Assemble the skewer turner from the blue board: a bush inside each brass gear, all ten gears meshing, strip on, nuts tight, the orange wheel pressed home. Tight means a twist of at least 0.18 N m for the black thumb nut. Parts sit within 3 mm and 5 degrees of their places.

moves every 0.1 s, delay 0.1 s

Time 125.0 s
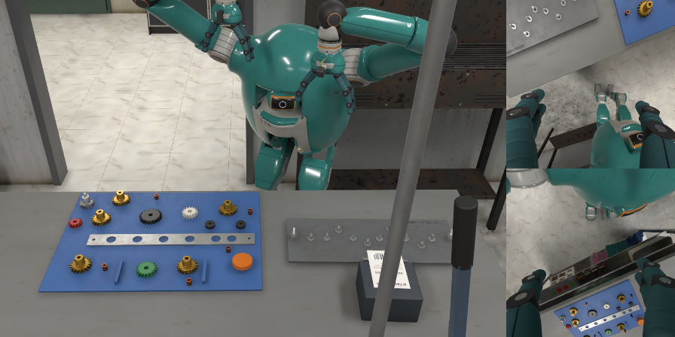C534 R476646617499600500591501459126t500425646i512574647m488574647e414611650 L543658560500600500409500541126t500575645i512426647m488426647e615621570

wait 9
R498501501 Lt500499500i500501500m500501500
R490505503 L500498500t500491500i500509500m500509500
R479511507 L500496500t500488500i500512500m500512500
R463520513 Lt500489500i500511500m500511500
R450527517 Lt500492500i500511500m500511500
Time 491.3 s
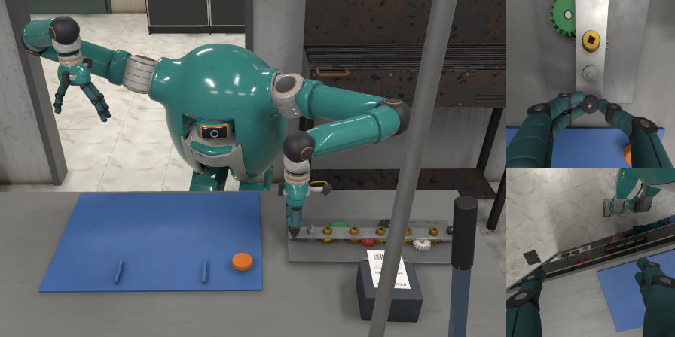C534 R375672572499600500597501475126t500425646i512574647m488574647e333640627 L522710494500600501475501403017t500518645i512484646m488484646e583657536

L499500501500559500500
L500499501500559500500
L500499501500560500500
L500500501500559500500e500500501
L500500501500559500500
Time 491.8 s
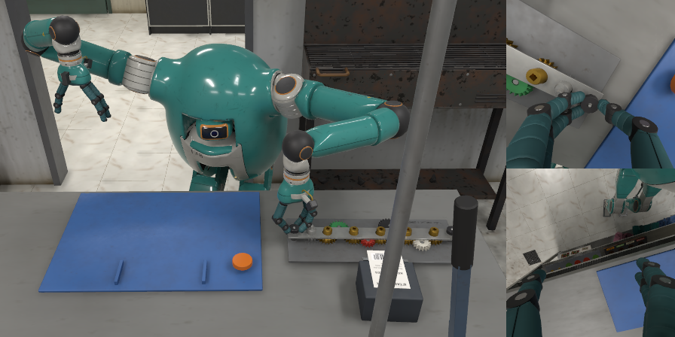C534 R375672572499600500597501475126t500425646i512574647m488574647e333640627 L521710494500600500402500478017t500518645i512484646m488484646e583658536

L500499501500560500500
L500499501500559500500
L500500501500559500500e501500500
L500500500500559500500
L500499500500559500500
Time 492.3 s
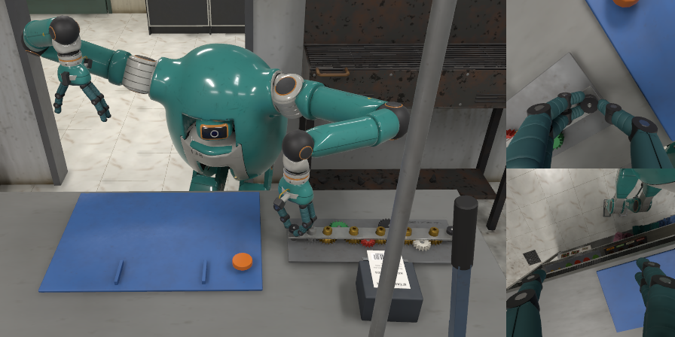C534 R375672572499600500597501475126t500425646i512574647m488574647e333640627 L522710494500600500436500577016t500518645i512484646m488484647e583659536

L500499500500560500500
L500499500500560500500
L500499500500559500500e500499500
L500500500500559500500
L500499500500556500500
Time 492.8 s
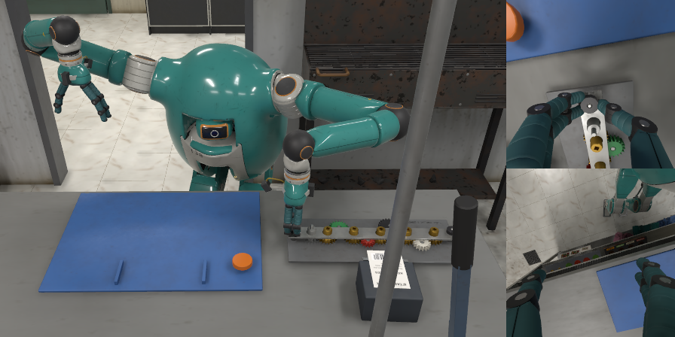C534 R375672572499600500597501475126t500425646i512574647m488574647e333640627 L522710494500600500541500591017t500518645i512484646m488484647e584660536

L500499500501535500500
hold
L499499500500502500500
Lt500493498i500505499m500505498
L499499500500499500500t500494498i500504499m500504499
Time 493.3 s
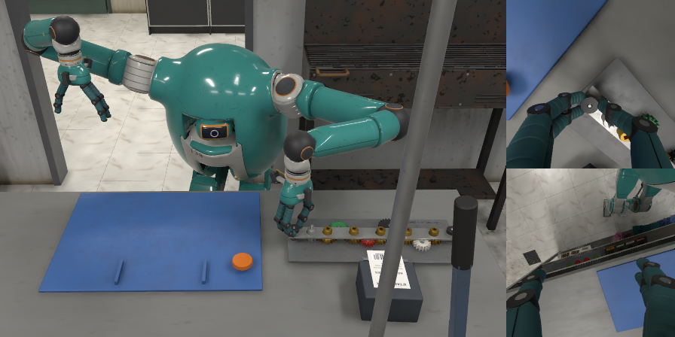C534 R375672572499600500597501475126t500425646i512574647m488574647e333640627 L522710494500600500575500567017t500518645i512484646m488484647e583660536

L500499500500496500500t500498499i500501499m500501499
L500498501500489500500t500501500i500499500m500499500
L500496501500470500500t500502500i500498500m500498500
L500493500500452500500t500503500i500496500m500497500
L500494500500443500500e500494500
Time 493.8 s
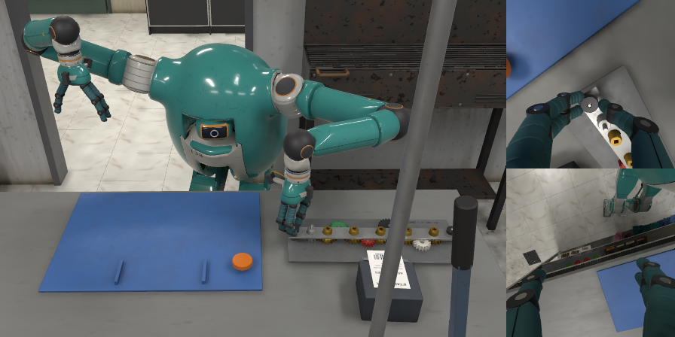C534 R375672572499600500597501475126t500425646i512574647m488574647e333640627 L522709494500600500541500591022t500521646i512482647m488481647e583660536

L499496500500441500500m500497500e499495499
L499499500500441500500t500501500e499497499
L499500500500440500500i500499500
L500500500500441500500
L500501500500440500500
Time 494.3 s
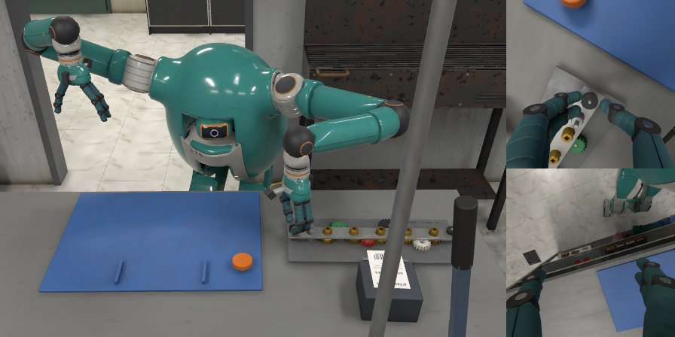C534 R375672572499600500597501475126t500425646i512574647m488574647e333640627 L521708494500600500437500578026t500522646i512479646m488479647e583658536

L500500500500440500500
Re500501500 L500500499500441500500e499496500
L500500499500441500500
L500500499500440500500
L500500500500441500500
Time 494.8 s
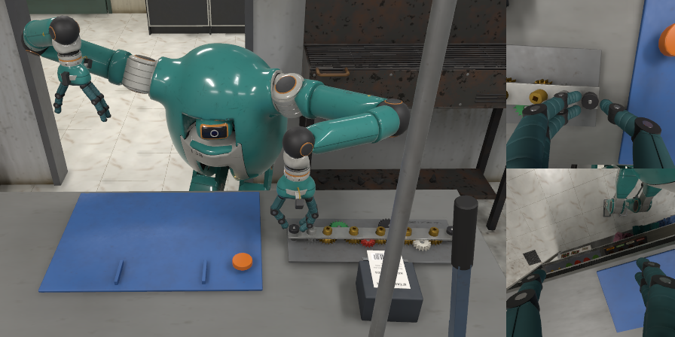C534 R375672572499600500597501475126t500425646i512574647m488574647e333640627 L522708494500600500402500478026t500522646i512479646m488479647e583657536

L500500500500441500500
L500500499500441500500
L500500499500440500500e499495501
L500500500500440500500
L501499500500441500500
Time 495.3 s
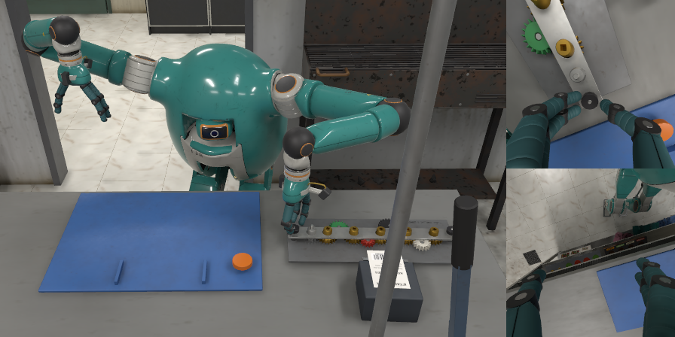C534 R375672572499600500597501475126t500425646i512574647m488574647e333641627 L521708494500600500475500403026t500522646i512479646m488479647e583656536

L501499500500440500500
L501500500500441500500
L501500501500441500500
L501501501500440500500
L500502501501441500500e500496501
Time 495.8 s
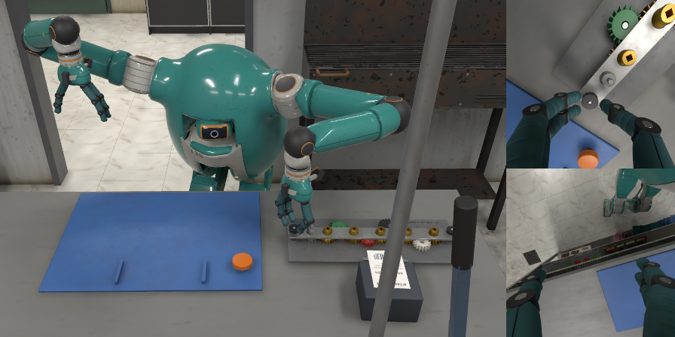C534 R375672572499600500597501475126t500425646i512574647m488574647e333641627 L522708494500600500575500434026t500522646i512479646m488479647e583656537

L500503500501441500500
L500505500500440500500
L500507501500445500500
L500505501500466500500
L500502500500487500500
